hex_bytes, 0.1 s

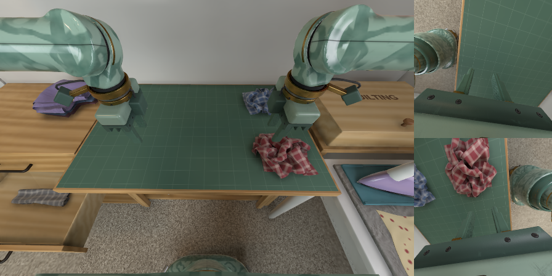R 174 297 262, -1 100 9, -1 9 -100, 38. L -176 301 261, 0 100 9, 1 -9 100, 41. Base. Head 0 52. Camera 1282, 0 78 62, 100 0 0

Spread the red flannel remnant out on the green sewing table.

800800800800800800A68800800800800800800A148306D07FE800800
